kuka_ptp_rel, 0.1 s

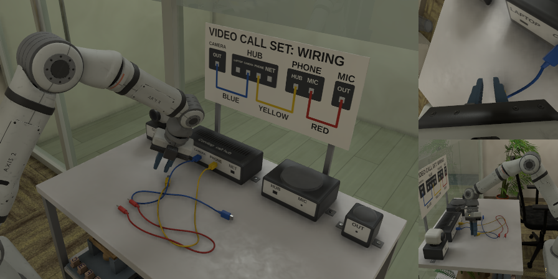R joints 7 30 98 25 65 -64, 577 20 38, -11 41 -91, 66 -65 -37, 21. Torso joints 336. Base. Camera -12 -707 668, 64 58 -50, 68 -73 1

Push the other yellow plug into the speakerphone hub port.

PTP_REL {A1 0.45, A2 0.54, A3 -0.41, A4 0.00, A5 -0.35, A6 0.22}
